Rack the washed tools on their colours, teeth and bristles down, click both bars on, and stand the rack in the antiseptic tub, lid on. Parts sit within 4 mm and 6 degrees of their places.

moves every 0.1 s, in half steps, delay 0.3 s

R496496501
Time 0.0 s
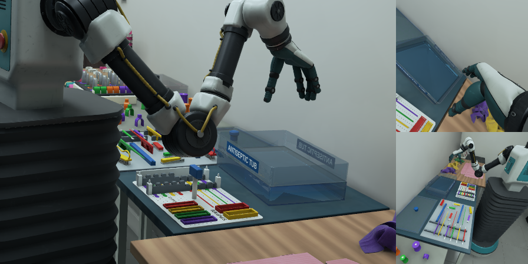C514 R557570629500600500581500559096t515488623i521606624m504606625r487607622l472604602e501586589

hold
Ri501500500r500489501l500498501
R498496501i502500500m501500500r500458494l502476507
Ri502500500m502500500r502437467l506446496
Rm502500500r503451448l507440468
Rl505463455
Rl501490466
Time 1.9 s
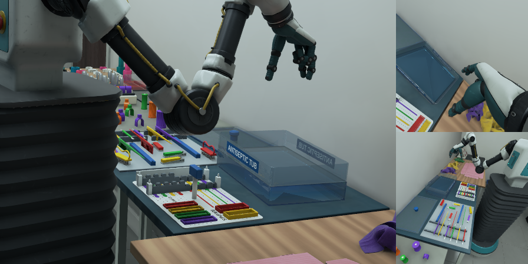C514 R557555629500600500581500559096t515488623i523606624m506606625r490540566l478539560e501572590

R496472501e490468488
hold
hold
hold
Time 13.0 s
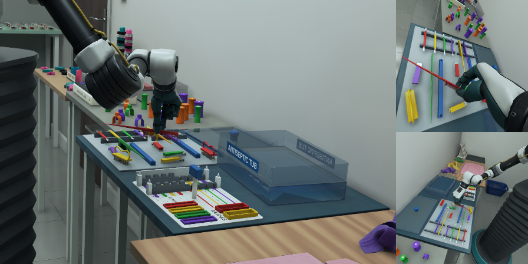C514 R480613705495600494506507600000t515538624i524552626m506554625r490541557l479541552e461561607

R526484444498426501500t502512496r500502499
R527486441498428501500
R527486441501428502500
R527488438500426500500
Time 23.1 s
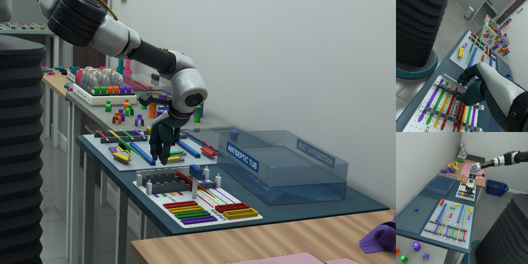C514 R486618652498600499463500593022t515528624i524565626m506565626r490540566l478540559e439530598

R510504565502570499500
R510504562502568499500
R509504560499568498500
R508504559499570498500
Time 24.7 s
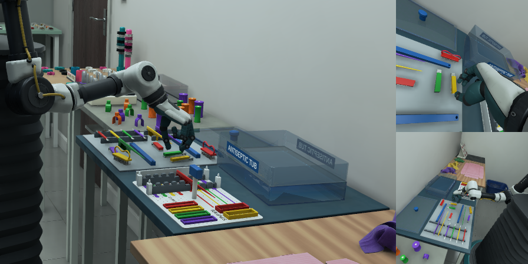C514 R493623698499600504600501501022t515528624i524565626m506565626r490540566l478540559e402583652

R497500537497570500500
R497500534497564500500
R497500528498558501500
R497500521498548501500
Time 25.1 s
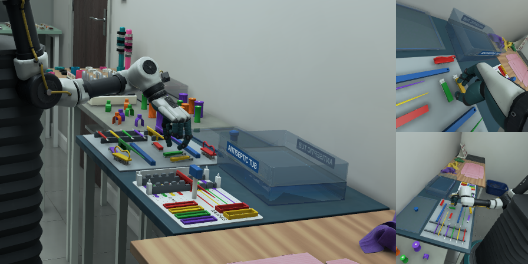C514 R493624707501600502585501447022t515528624i524565626m506565626r490540566l478540559e405581677

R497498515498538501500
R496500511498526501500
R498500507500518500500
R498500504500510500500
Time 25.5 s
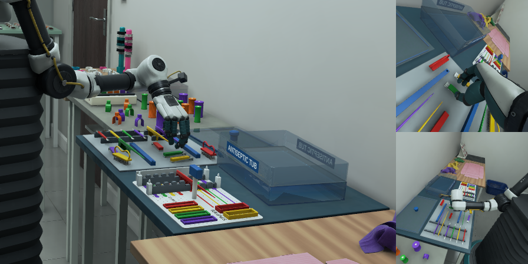C514 R493624712500600500560500420022t515528624i524565626m506565626r490540566l478540559e411576688

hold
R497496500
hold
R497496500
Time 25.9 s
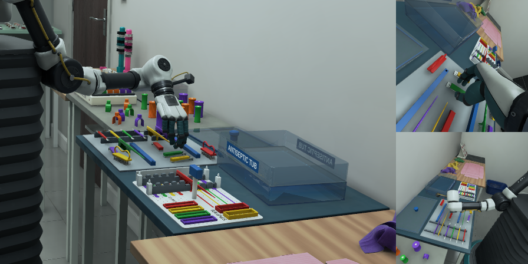C514 R493625713500600500550500413022t515528624i524565626m506565626r490540566l478540559e413574690

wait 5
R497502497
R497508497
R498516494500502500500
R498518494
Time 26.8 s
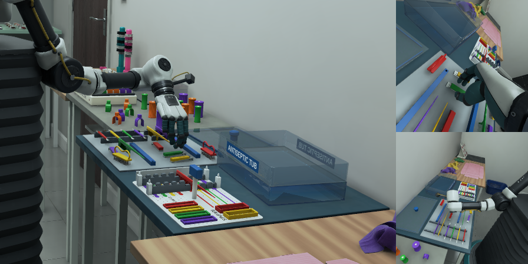C514 R493625713500600500550500413022t515528624i524565626m506565626r490540566l478540559e413574690

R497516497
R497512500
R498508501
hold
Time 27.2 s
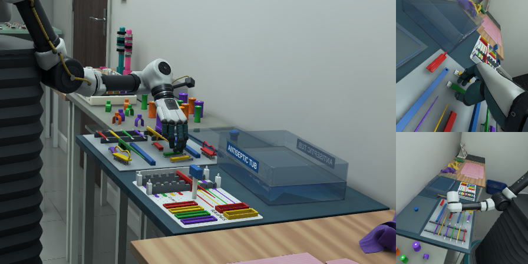C514 R493628712500600500549500413022t515528624i524565626m506565626r490540566l478540559e413575689

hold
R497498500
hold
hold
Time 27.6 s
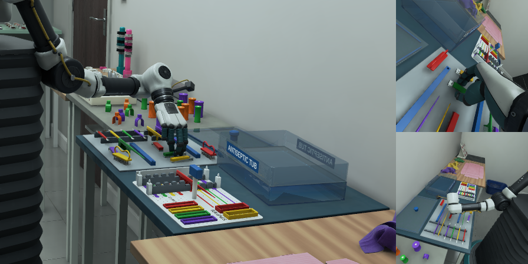C514 R493630712500600500549500413022t515528624i524565626m506565626r490540566l478540559e414575689

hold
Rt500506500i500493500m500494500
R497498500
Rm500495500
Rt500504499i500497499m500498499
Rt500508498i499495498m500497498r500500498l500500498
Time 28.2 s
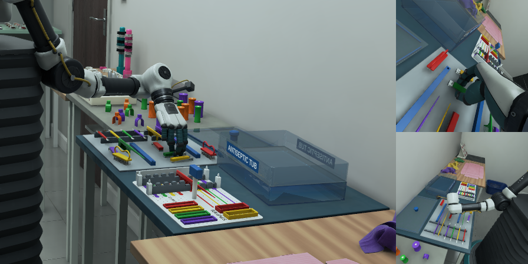C514 R493630712500600500549500413016t515531625i524562626m506562626r490540566l478540559e414575689

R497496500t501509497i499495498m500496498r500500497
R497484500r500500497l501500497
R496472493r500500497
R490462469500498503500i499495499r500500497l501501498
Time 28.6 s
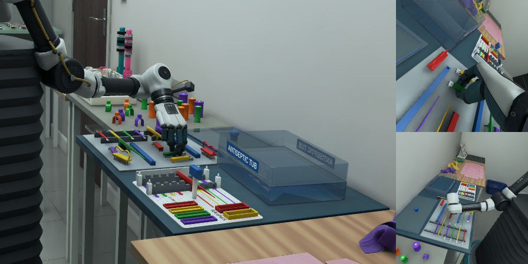C514 R493631712500600500549500413010t515534624i524559625m506560625r490540564l478540558e414575689

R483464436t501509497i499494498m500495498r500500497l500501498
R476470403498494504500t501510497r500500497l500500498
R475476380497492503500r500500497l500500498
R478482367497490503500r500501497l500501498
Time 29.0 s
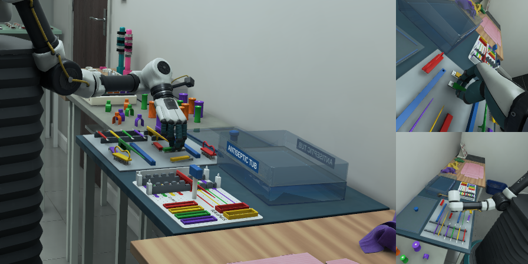C514 R491625706499600500550501413010t515534624i524559626m506559625r490540561l479540555e411577684

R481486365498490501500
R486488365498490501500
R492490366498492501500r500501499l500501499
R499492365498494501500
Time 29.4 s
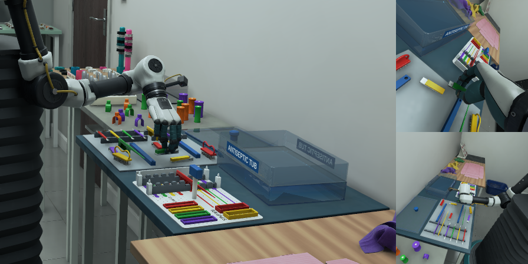C514 R487622685497600499555500416010t515534624i524558625m506559625r490540558l479541553e407582668

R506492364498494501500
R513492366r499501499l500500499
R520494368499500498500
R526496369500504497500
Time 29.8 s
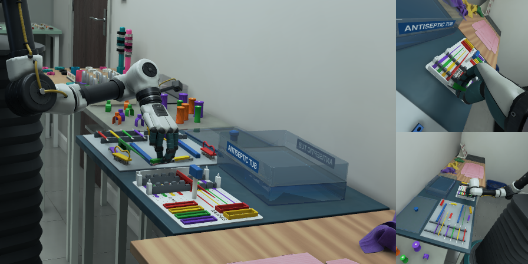C514 R487621654497600498560500420010t515534624i524558625m506559625r490542557l478542551e407576628

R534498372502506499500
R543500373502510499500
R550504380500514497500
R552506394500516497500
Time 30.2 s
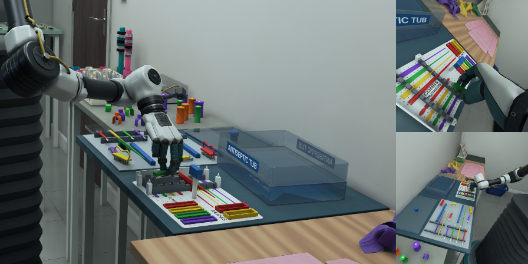C514 R491621627498600499559500419010t515534624i524558625m506559625r490542556l478542551e418550598

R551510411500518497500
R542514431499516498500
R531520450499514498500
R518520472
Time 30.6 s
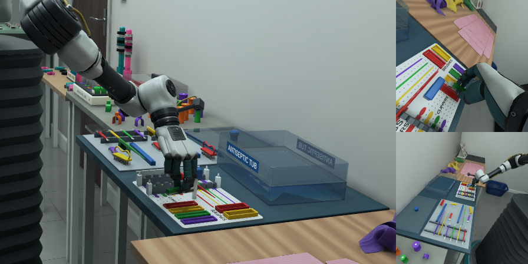C514 R502623605499600500550500413010t515534624i524558625m506559625r490542556l478542551e428533592

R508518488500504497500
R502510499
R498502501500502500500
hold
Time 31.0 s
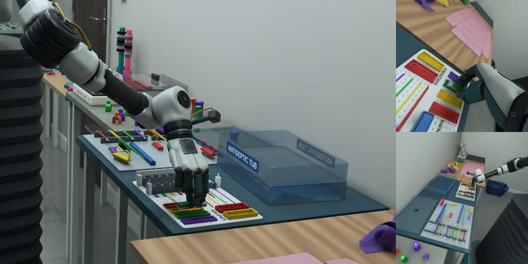C514 R506627598500600500544500410010t515534624i524558625m506559625r490542556l478542551e426542596

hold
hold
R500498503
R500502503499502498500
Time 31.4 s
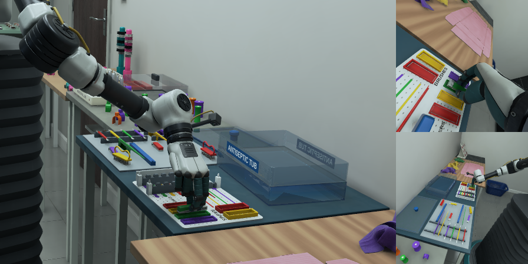C514 R506628598500600500543500410010t515534624i524558625m506559625r490542556l478542551e425543597

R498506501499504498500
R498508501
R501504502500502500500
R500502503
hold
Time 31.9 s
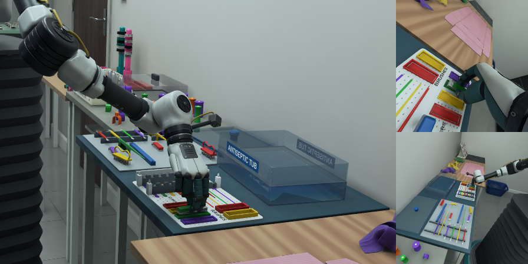C514 R506629597500600500542500409010t515534624i524558625m506559625r490542556l478542551e425546598

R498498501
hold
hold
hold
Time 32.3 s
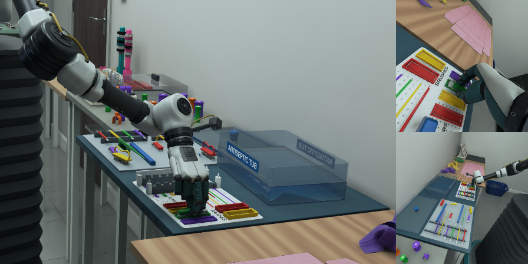C514 R506631598500600500541500409010t515534624i524558625m506559625r490542556l478542551e424547599

R500498503t501505499i500498499m500498499
Rt500501500i500499500m500499500
Rt500498500i500502500m500502500
Rt500497500i500503500m500503500
R498484501
R500468503t500499500i500503500m500502500r500500501l500500501
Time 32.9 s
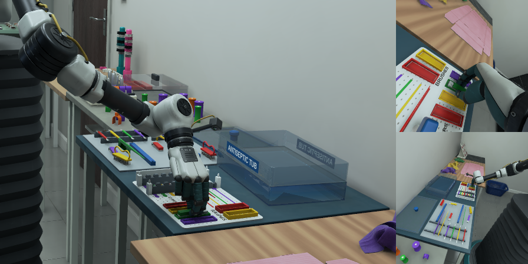C514 R507631597500600500541500409011t515533624i524559626m507559625r490542556l478542551e424548600

R505442509496500498500r500500503l500498504
R511422522496496498500r500499504l501497504
R519410554495486497500r500498507l501499503
R526412588495476497500r500500504
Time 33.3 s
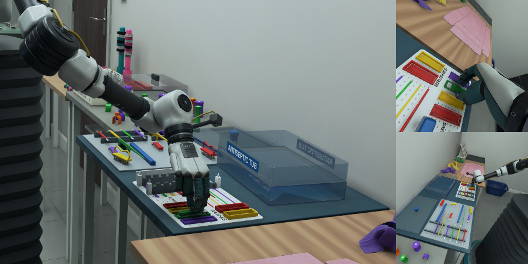C514 R507626598501600499541499409017t515530624i524563625m507563625r490542557l478541552e426541596

R525426614493464495500r500500503l500500502
R521442625495454497500r500500502
R511458632497446497500r500500502l500500502
R506468635497442497500r500500502
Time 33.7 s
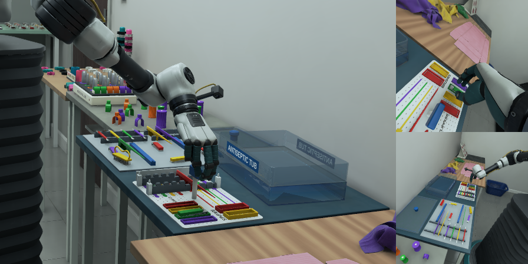C514 R512610613504600496554494416018t515530624i524563625m507563625r490541563l478540556e435527594

R502478636499442498500l501500502
R500482641500440497500
R497486640502438499500
R496492639500438500500l500499501
